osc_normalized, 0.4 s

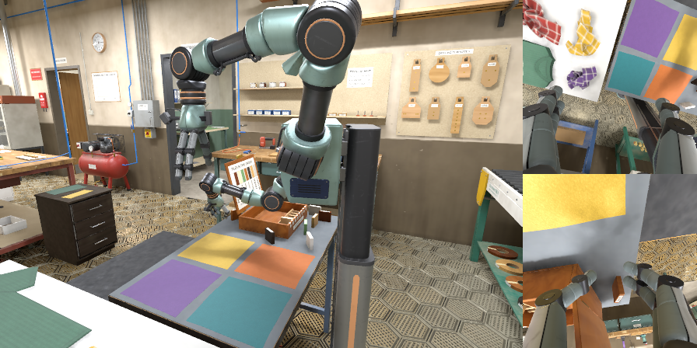R 511 -370 888, -7 -46 -88, 95 -30 8, 38, tips 0 -28 146, 12 27 147, -12 27 147. L 314 327 1307, 0 0 -100, 0 -100 0, 126, tips 0 75 145, 12 -74 147, -12 -74 147. Base. Camera 23 971 1458, 19 -95 -24, -98 -20 0

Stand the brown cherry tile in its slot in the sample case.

[0.050, -0.302, -0.031, -0.201, 0.134, -0.163, 0.40, 0.000, 0.000, 0.000, 0.000, 0.000, 0.000, 0.000, 0.000, 0.000, 0.001, 0.000, 0.000, 0.000, 0.000, 0.000, -1.00, 0.000, 0.000, 0.000, 0.000, 0.000, 0.000, 0.000, 0.000, 0.000, 0.000, 0.000, 0.000]
